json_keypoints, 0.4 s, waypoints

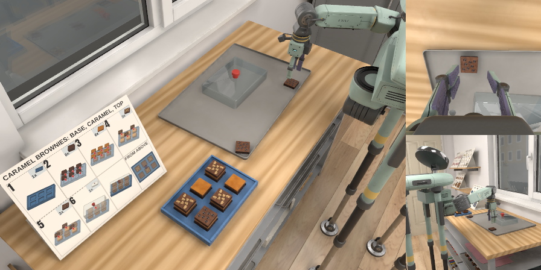R 509 -216 87, 0 1 -100, 14 99 1, 60. Base. Camera 340 1008 989, 29 -61 -74, -90 -43 0
{"arm": {"points": [509.7, -216.8, 206.6, 503.7, -255.1, 86.2, 514.8, -176.4, 86.9]}, "base": [0.0, 0.0, 0.000]}

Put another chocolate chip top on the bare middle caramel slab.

{"arm": {"points": [507.2, -225.6, 184.6, 500.0, -264.7, 64.5, 514.5, -186.5, 64.6]}, "base": [-0.6, 0.2, 0.000]}
